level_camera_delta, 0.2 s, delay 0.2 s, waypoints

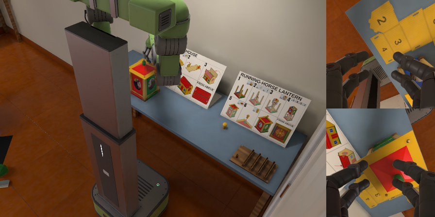R -27 876 1404, -1 100 1, -93 -1 -38, 40, tips 19 -28 146, 18 28 147, -18 28 146, -18 -28 146. L -346 878 1553, 0 100 0, 95 0 32, 39, tips 18 28 146, 18 -27 147, -18 -27 147, -18 27 147. Base. Camera 1160, 3 68 74, 100 -4 0

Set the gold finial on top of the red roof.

R541518472500500498501t500500500i500500499m500499500r500500500 L500500500500501500501t500500500i500500500m500500500r500500500 B500500500
